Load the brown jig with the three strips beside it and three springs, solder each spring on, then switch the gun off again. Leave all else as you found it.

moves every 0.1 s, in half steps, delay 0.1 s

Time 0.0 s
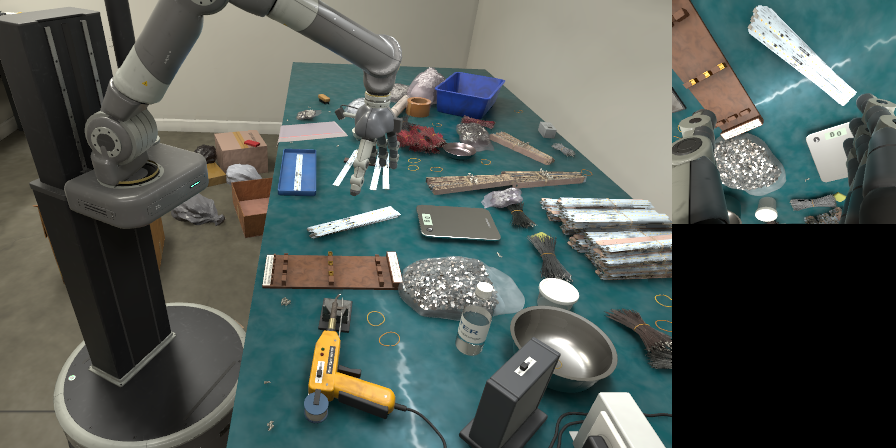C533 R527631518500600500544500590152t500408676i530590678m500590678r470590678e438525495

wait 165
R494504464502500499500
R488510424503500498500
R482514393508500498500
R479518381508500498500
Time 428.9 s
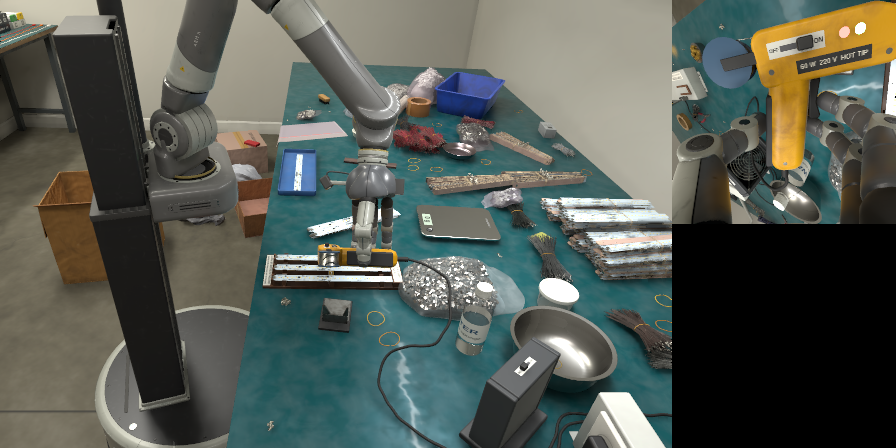C533 R520637439498586449523550584039t500471676i530545678m500533679r470595676e449514496

hold
R500512496
R501524493
R502522495t500521493i500490498m500475492r500499500
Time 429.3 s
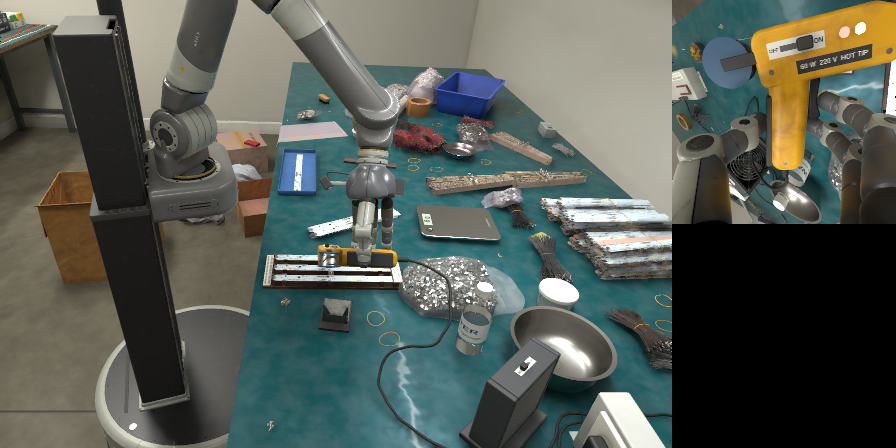C533 R520639438498586449523550584039t500471676i530545678m500533679r470595676e451515496

R502512499
R499506503
R498504501
R500504500
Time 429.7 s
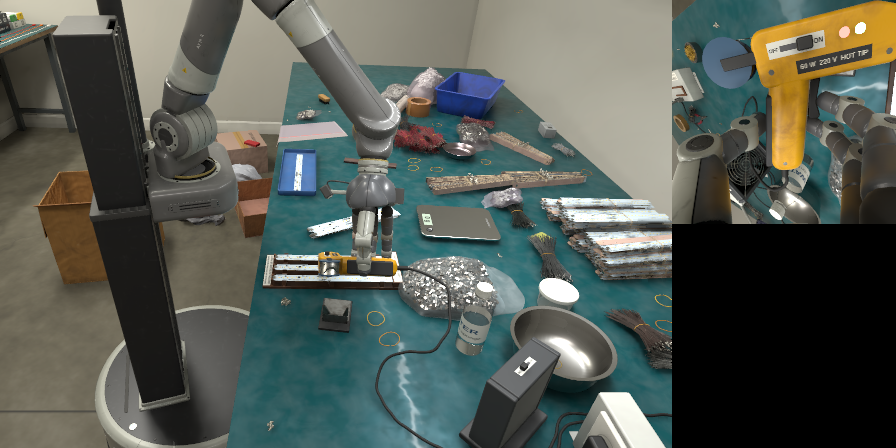C533 R520642438498586449523550584039t500471676i530545678m500533678r470594676e453516495

R500502500
hold
R498500501
hold
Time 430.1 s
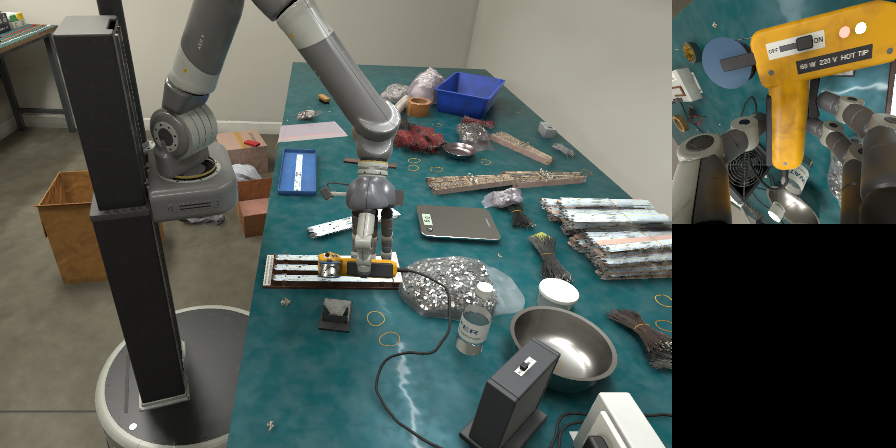C533 R521643438498586449523550584039t500471676i530545678m500533678r470594676e453516495

hold
R500498500
hold
hold
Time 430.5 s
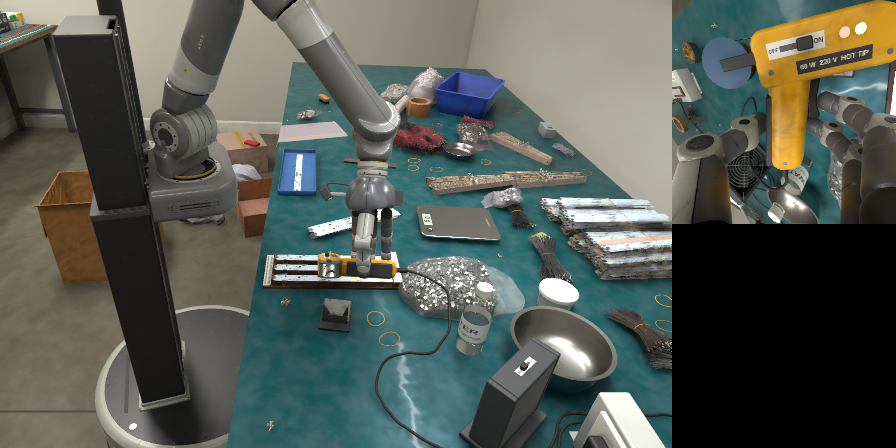C533 R520643438497586449523550584039t500471676i530545678m500533678r470594676e453516495

hold
hold
hold
hold
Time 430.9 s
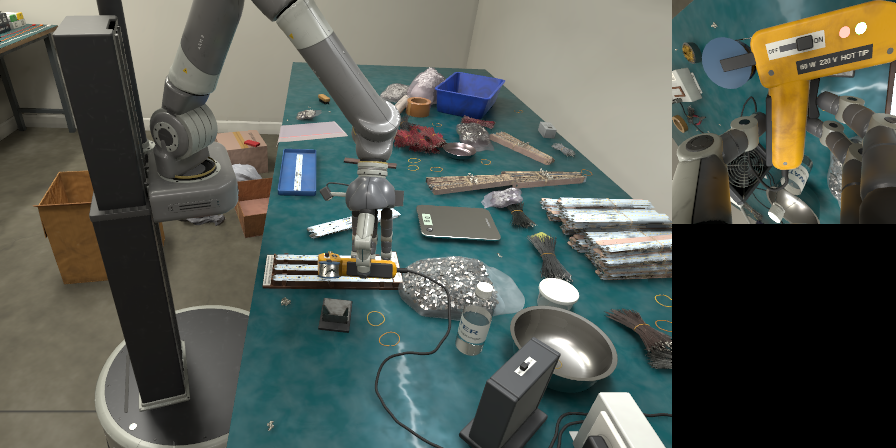C533 R520643438497586449523550584039t500471676i530545678m500533678r470594676e453516495

hold
hold
hold
hold
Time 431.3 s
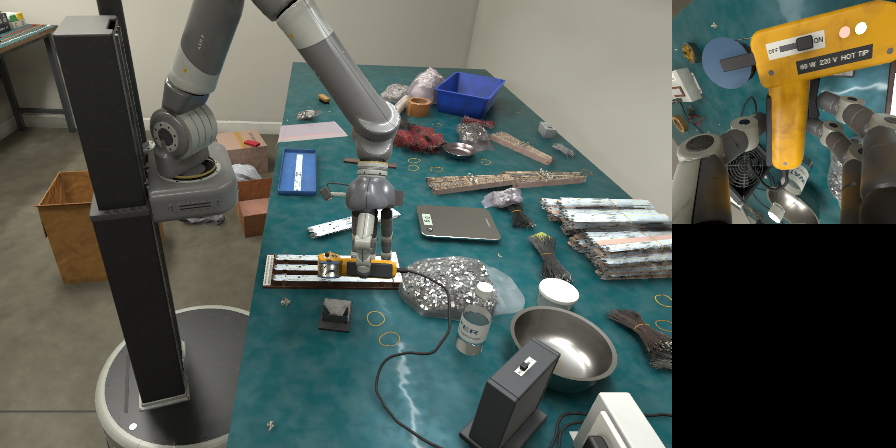C533 R520643438497586449523550584039t500471676i530545678m500533678r470594676e453516495

hold
hold
hold
hold
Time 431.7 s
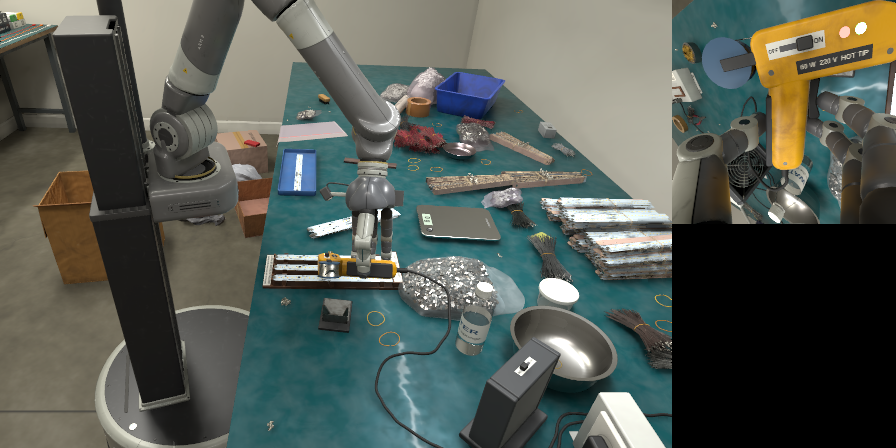C533 R520643438497586449523550584039t500471676i530545678m500533678r470594676e453516495

hold
hold
hold
hold
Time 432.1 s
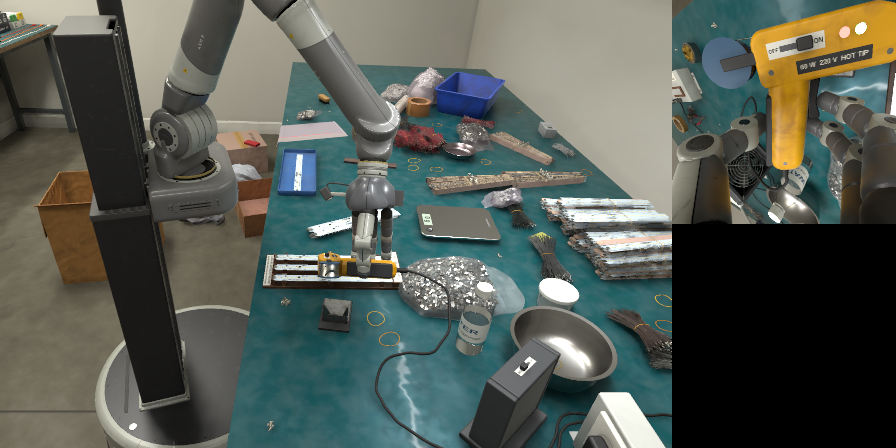C533 R520643438497586449523550584039t500471676i530545678m500533678r470594676e453516495

hold
hold
hold
hold
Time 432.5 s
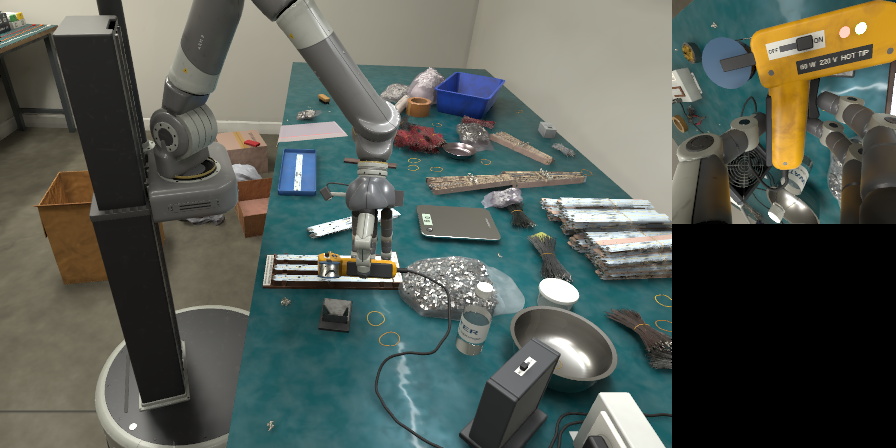C533 R520643438497586449523550584039t500471676i530545678m500533678r470594676e453516495

hold
hold
hold
hold
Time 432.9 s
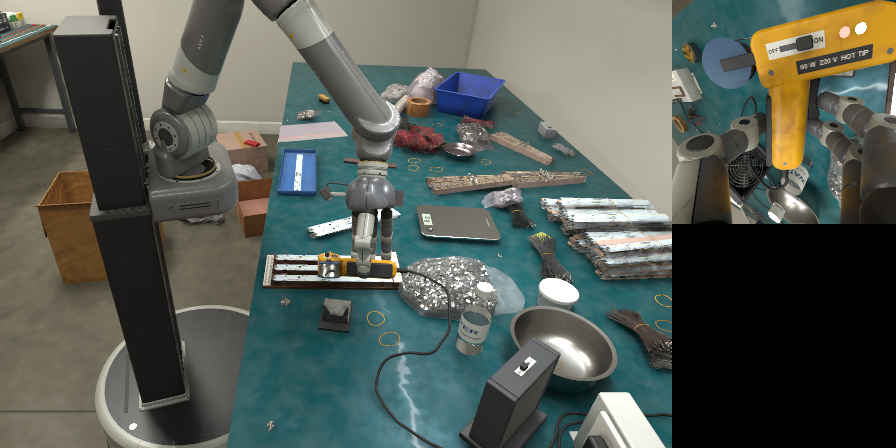C533 R520643438497586449523550584039t500471676i530545678m500533678r470594676e453516495

hold
hold
hold
R500494500
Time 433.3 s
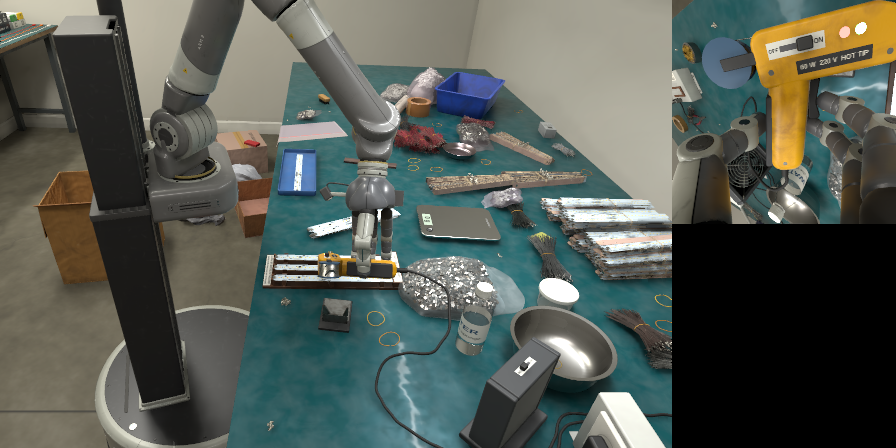C533 R520643438497586449523550584039t500471676i530545678m500533678r470594676e453516495

R500490500
R500486500
R500486500
R501490502
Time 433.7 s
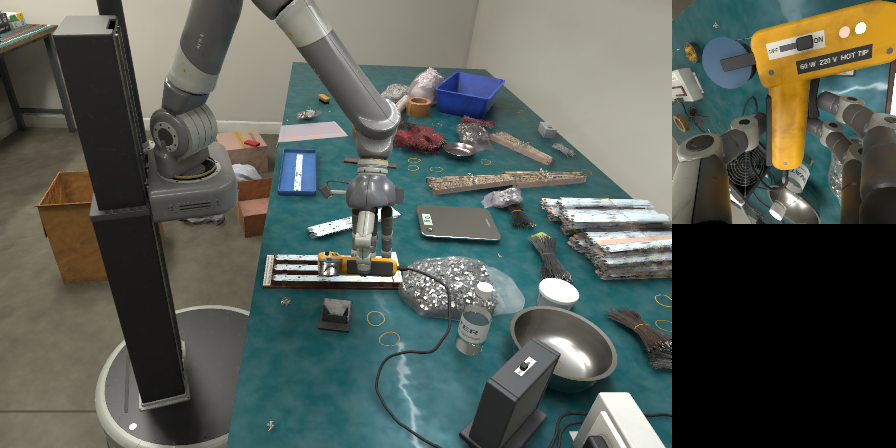C533 R520641438498586449523550584039t500471676i530545678m500533678r470594676e452516495

hold
hold
R498498501
hold
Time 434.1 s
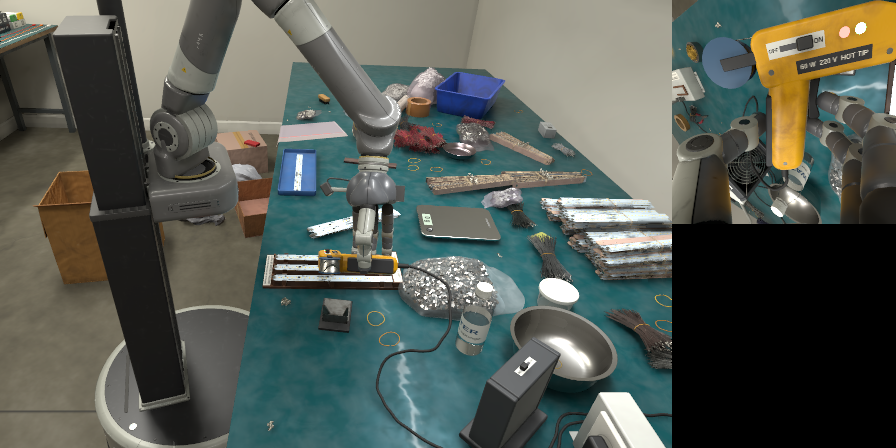C533 R521640438498586449523550584039t500471676i530545678m500533678r470594676e452515495

hold
R500484488503502501500
R498476471509502500500
R497492445518504499500e493504463
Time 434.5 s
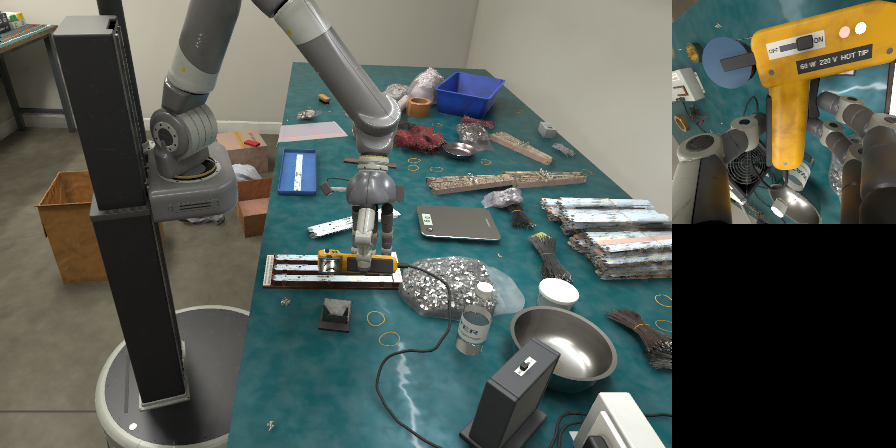C533 R521638436497587451524549584039t500471676i530545678m500533678r470594676e450515495

R495516421524504498500e505516440
R497528408527506499500e512526427
R497528408528506496500
R495530409528506496500
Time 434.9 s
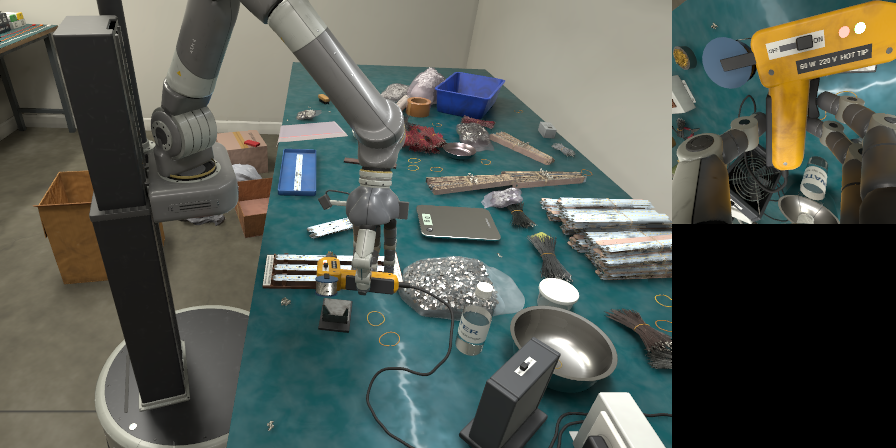C533 R520642419496594467528533590039t500471676i530545678m500533678r470594676e452520479

R494536412528506496500
R494546416528506496500
R495550421528506496500
R496554422528506496500
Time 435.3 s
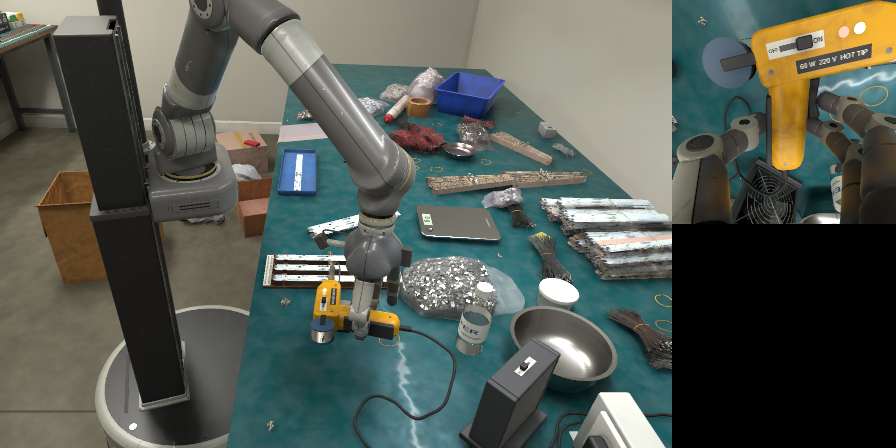C533 R519650403498599485532515594039t500471676i530545678m500533678r470594676e454528464

R495554425528506496500
R496556440523504496500
R497556458514502497500
R498552480506502499500
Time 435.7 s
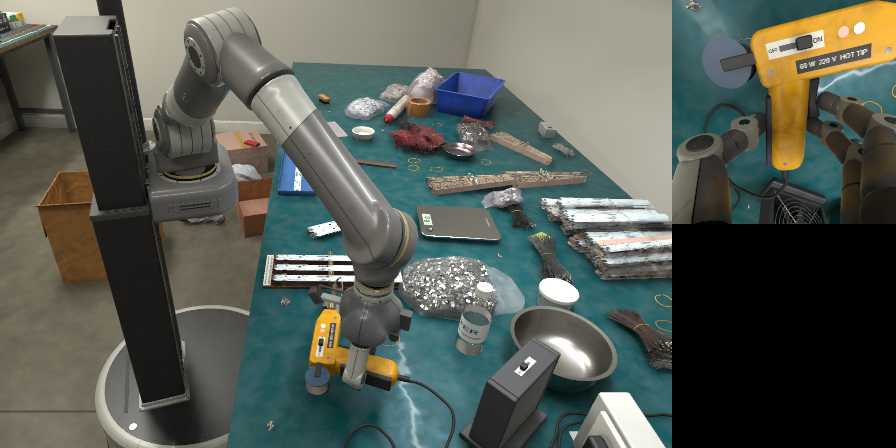C533 R518664386500600507536493593039t500471676i530545678m500533678r470594676e456549442

R500544496
R499534503
R499522503
R500510500
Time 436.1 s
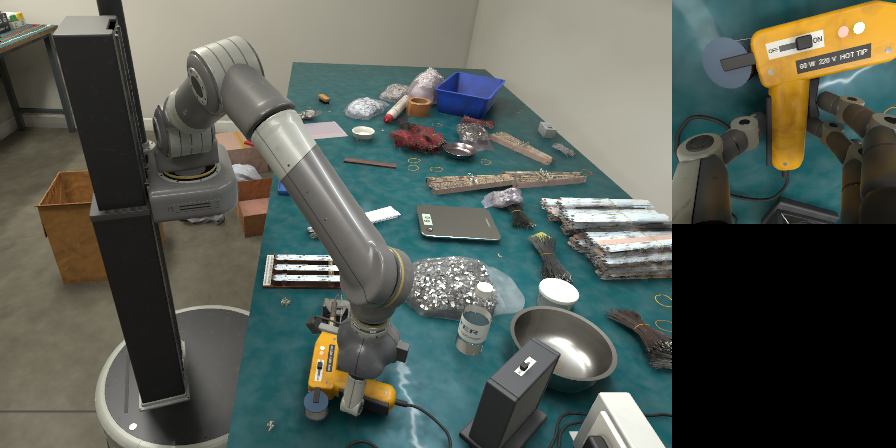C533 R518673385501600508536492593039t500471676i530545677m500533678r470594676e458554440

hold
hold
hold
hold
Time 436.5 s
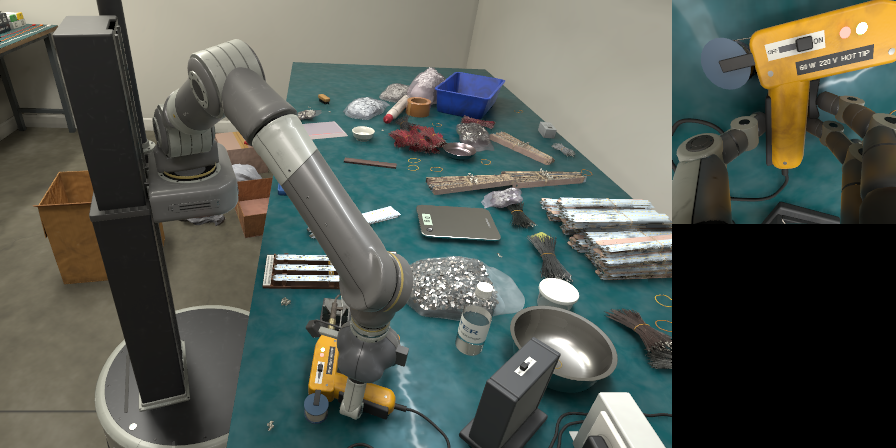C533 R518674385501600509536492593039t500470676i530544677m500533678r470594676e458554439

hold
hold
hold
hold
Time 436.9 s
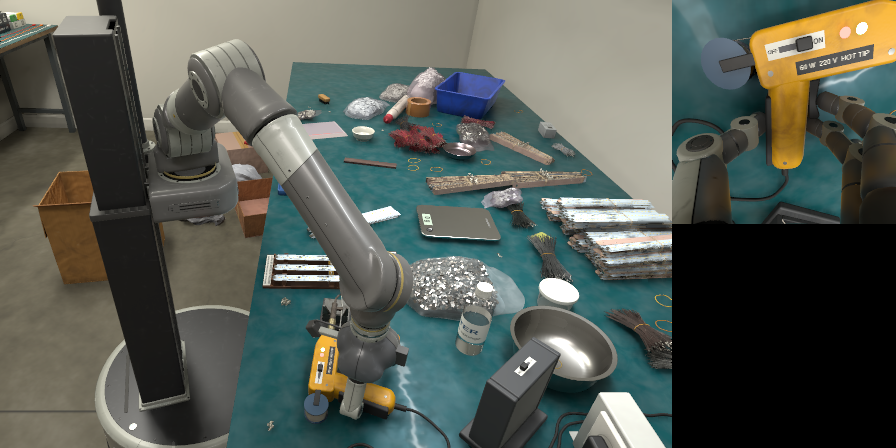C533 R518674385501600509536492593039t500470676i530544677m500533678r470594676e458554439

hold
hold
hold
hold
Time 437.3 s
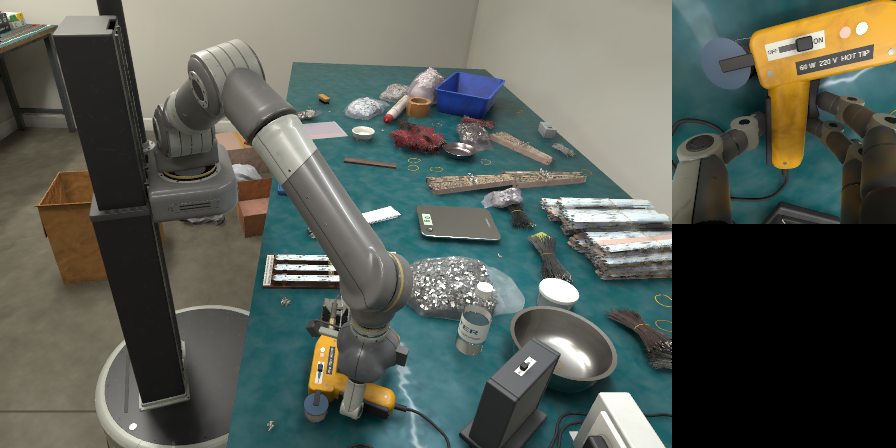C533 R518674385501600509536492593039t500470676i530544677m500533678r470594676e458554439

hold
hold
hold
hold
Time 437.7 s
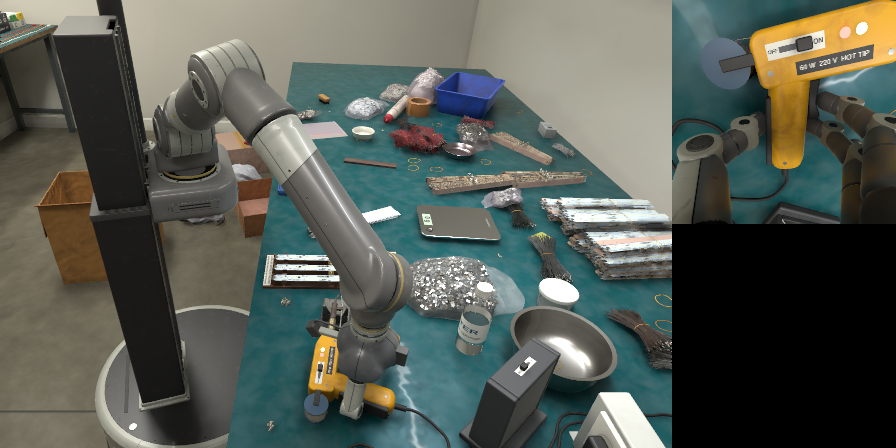C533 R518674385501600509536492593039t500470676i530544677m500533678r470594676e458554439

hold
hold
hold
hold
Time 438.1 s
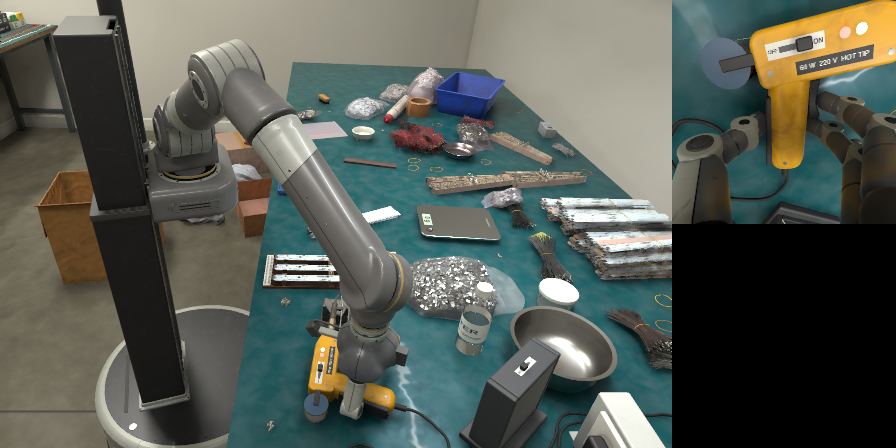C533 R518674385501600509536492593039t500470676i530544677m500533678r470594676e458554439

hold
hold
hold
hold
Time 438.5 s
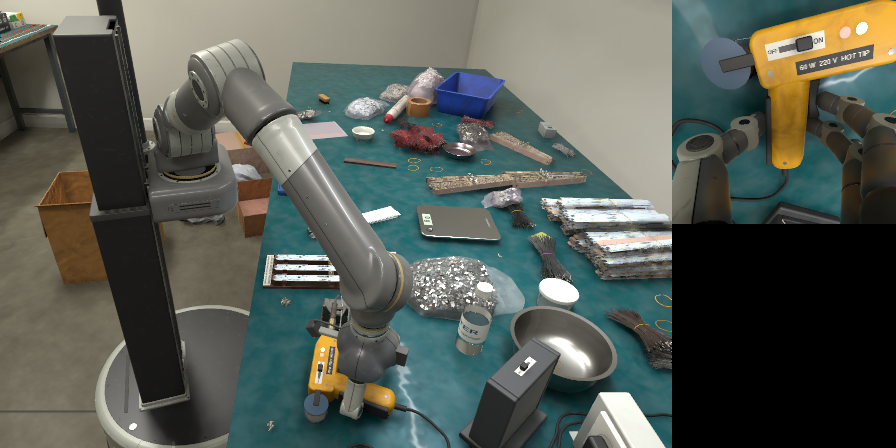C533 R518674385501600509536492593039t500470676i530544677m500533678r470594676e458554439

hold
hold
hold
hold
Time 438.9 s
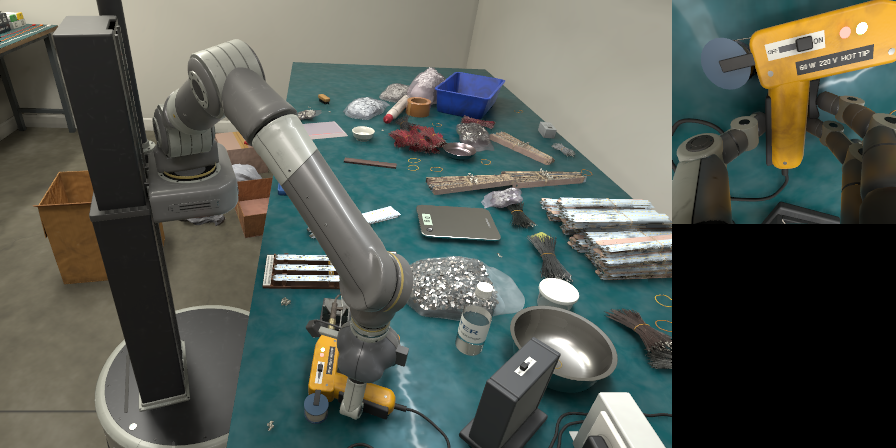C533 R518674385501600509536492593039t500470676i530544677m500533678r470594676e458554439

hold
hold
hold
hold
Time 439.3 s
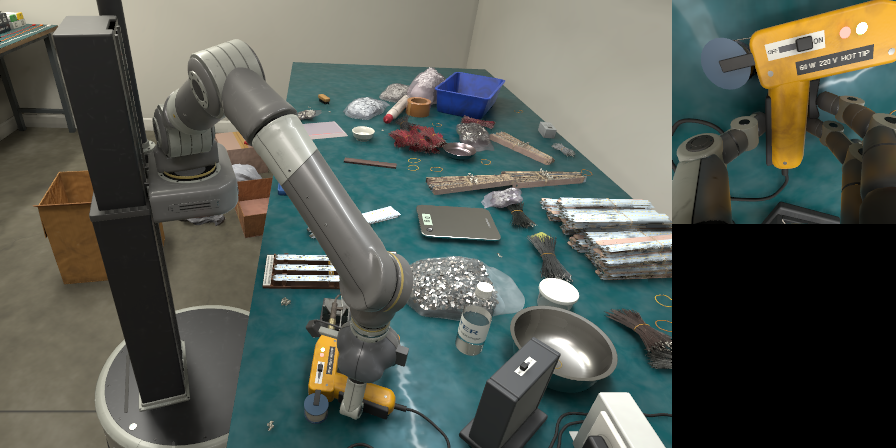C533 R518674385501600509536492593039t500470676i530544677m500533678r470594676e458554439

hold
hold
hold
hold
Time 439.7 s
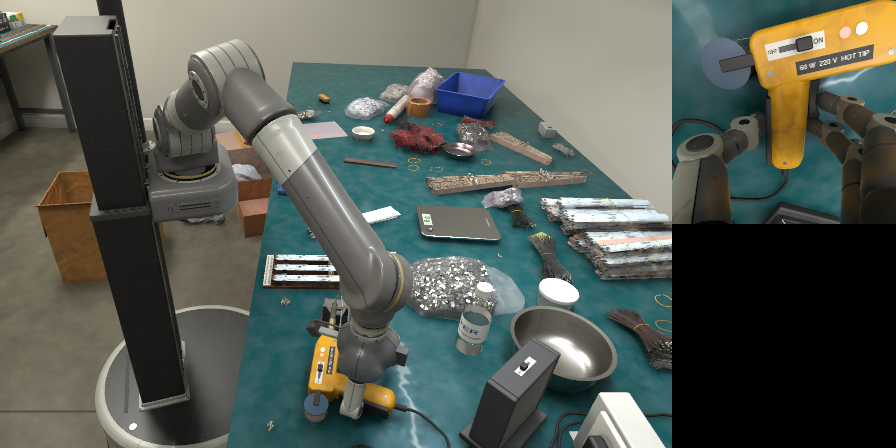C533 R518674385501600509536492593039t500470676i530544677m500533678r470594676e458554439

hold
hold
hold
hold
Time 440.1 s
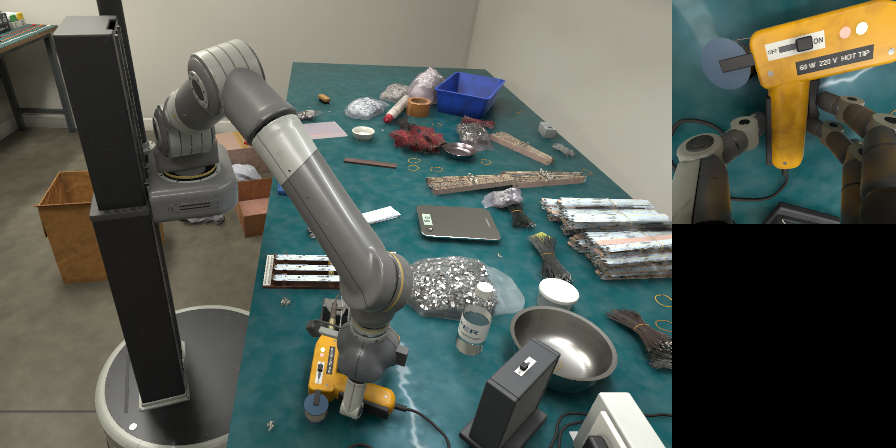C533 R518674385501600509536492593039t500470676i530544677m500533678r470594676e458554439

hold
hold
hold
hold
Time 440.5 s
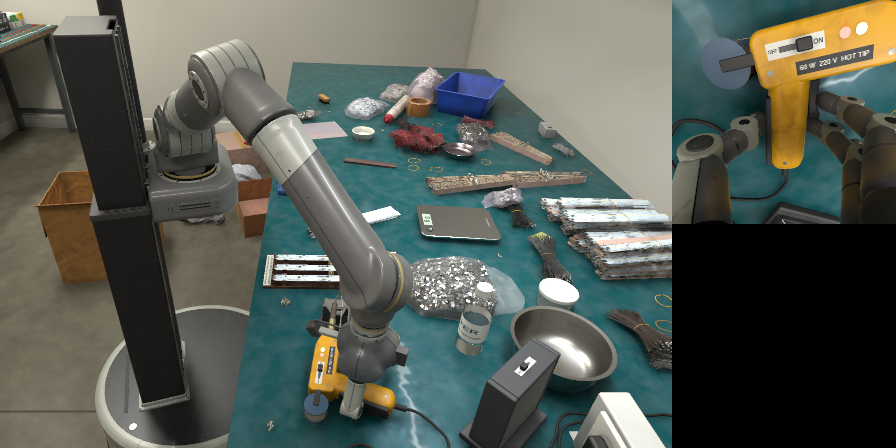C533 R518674385501600509536492593039t500470676i530544677m500533678r470594676e458554439

hold
Ri500491499m500474491
hold
hold
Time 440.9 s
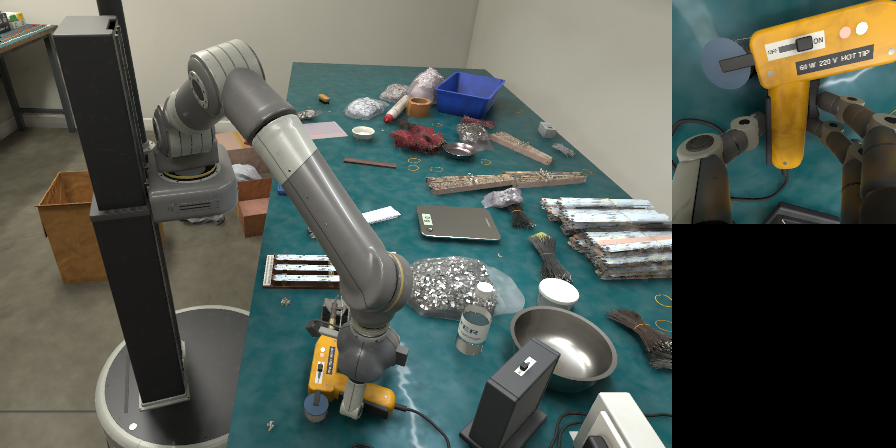C533 R518674385501600509536492593039t500470676i530544677m500533678r470594676e458554439

hold
hold
hold
hold
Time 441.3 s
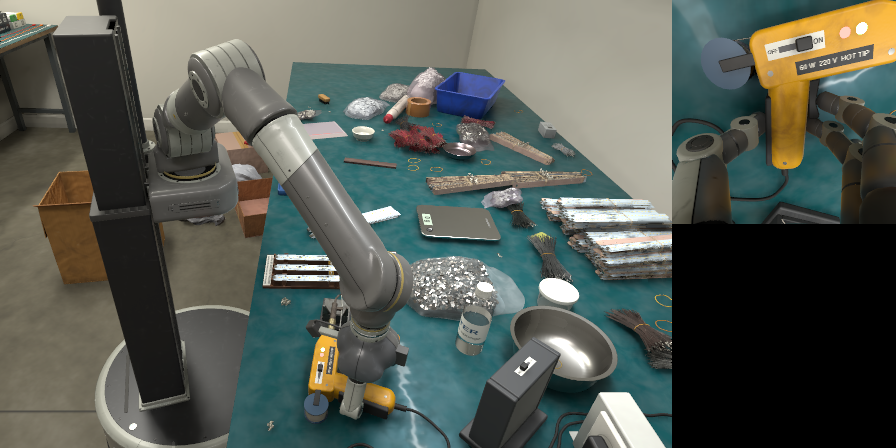C533 R518674385501600509536492593039t500470676i530544677m500533678r470594676e458554439

hold
hold
hold
hold
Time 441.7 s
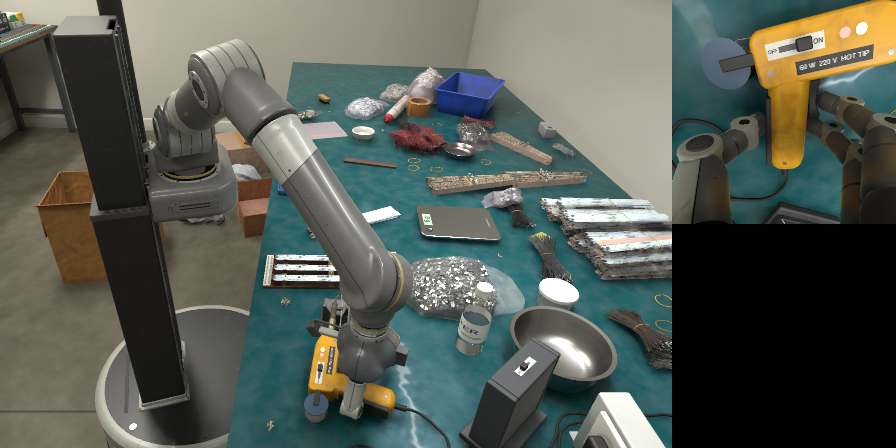C533 R518674385501600509536492593039t500470676i530544677m500533678r470594676e458554439

hold
hold
hold
hold
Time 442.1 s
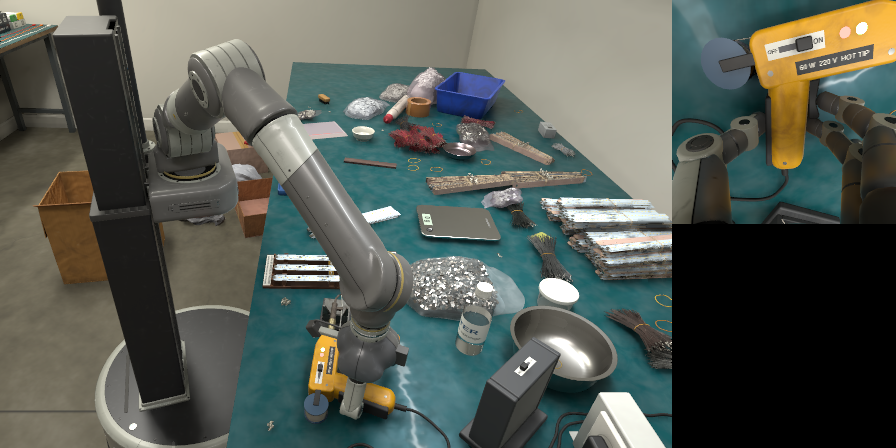C533 R518674385501600509536492593039t500470676i530544677m500533678r470594676e458554439

hold
hold
hold
hold
